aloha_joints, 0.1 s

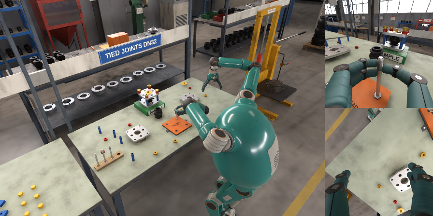R joints 126 110 -93 116 111 -97 -6, 368 -409 213, 0 -1 -100, 78 62 -1, 126, tips 0 -75 146, 12 74 147, -12 74 147. L joints 125 -6 -114 76 -136 99 45, 547 -137 107, 96 24 -17, 25 -97 2, 5, tips 0 13 129, 12 -8 130, -12 -9 130. Torso joints 441. Base. Camera -225 1057 1111, 49 -66 -57, -82 -57 -5
[2.179, -0.106, -1.983, 1.319, -2.370, 1.726, 0.786, 0.04, 0.000, 0.013, 0.129, 0.012, -0.008, 0.130, -0.012, -0.009, 0.130, 2.203, 1.920, -1.616, 2.024, 1.929, -1.694, -0.113, 1.00, 0.000, -0.075, 0.146, 0.012, 0.074, 0.147, -0.012, 0.074, 0.147, 0.441, 0.000, 0.000, 0.000]

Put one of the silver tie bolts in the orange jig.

[2.177, -0.106, -1.983, 1.317, -2.369, 1.723, 0.785, 0.03, 0.000, 0.014, 0.129, 0.012, -0.009, 0.130, -0.012, -0.009, 0.130, 2.203, 1.919, -1.615, 2.023, 1.929, -1.694, -0.113, 1.00, 0.000, -0.075, 0.146, 0.012, 0.074, 0.147, -0.012, 0.074, 0.147, 0.441, 0.000, 0.000, 0.000]
